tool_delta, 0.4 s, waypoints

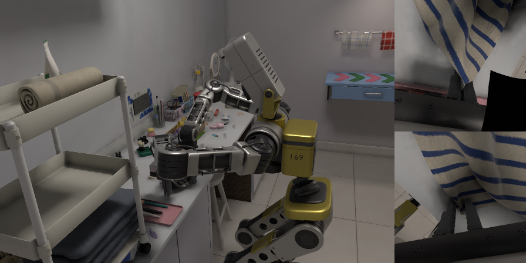R -64 719 1251, 0 100 0, -70 0 72, 19. L -155 708 1146, 0 100 0, 93 0 -37, 2. Base. Camera 1492, -2 37 93, 100 6 0

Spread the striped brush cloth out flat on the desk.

R500500502500500500495 L500500500500500500498 B500500500
